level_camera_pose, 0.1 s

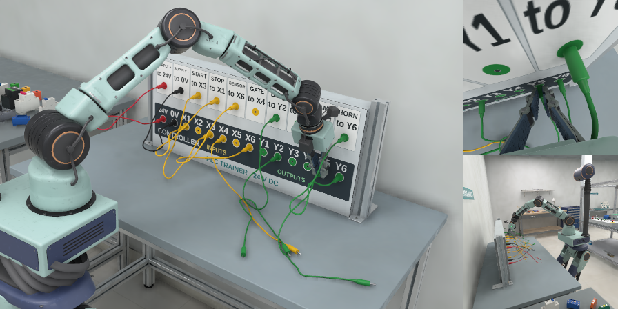R 289 664 1410, 29 87 40, 81 0 -58, 11. Base. Camera 796, 2 41 91, 100 -6 0
R572666603529587540581500442011 B500500500

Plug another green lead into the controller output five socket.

R572666603528587540581500442027
